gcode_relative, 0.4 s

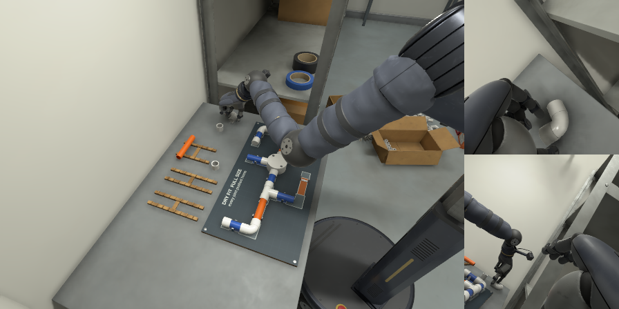R 259 -102 151, 61 61 -50, 36 35 86, 96, tips 15 -12 123, 21 106 124, 4 106 125, -13 107 122, -28 104 102. L 623 215 29, 0 0 -100, -96 -30 0, 24, tips 15 -20 124, 15 -74 125, 6 -44 74, -10 -41 66, -21 -39 60. Camera -36 718 700, 54 -41 -73, -61 -79 -1

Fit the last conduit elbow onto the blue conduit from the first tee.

T2 G91 G1 X-0.5 Y-0.5 Z-7.9 A0.0 B0.0 C0.0 S24.0
